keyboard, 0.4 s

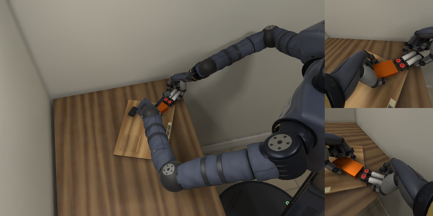R 40 1157 1007, -25 92 -29, -77 -1 64, 25, tips 16 19 124, 15 73 125, 6 45 63, -11 43 56, -22 42 51. L -46 1164 920, 37 86 34, 68 0 -73, 29, tips 15 -16 124, 15 -74 125, 6 -45 63, -10 -42 56, -22 -42 51. Base. Camera 1192, -1 78 63, 100 1 0

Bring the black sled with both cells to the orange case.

R> a2 s2 x15 thumb -1 0 1 L> w1 x15
